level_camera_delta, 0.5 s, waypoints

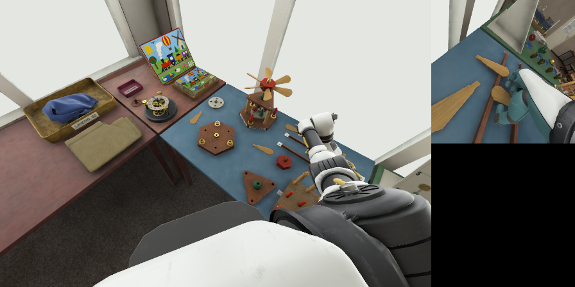R 526 720 386, 0 100 0, 69 0 -72, 28, tips 16 17 107, 16 77 108, 6 43 69, -10 41 60, -22 40 54. Base. Camera 732, 0 83 55, 100 0 0

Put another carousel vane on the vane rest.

R500473501500500500501t501500500i500500500m500500505r500500504l500499503 B500500500
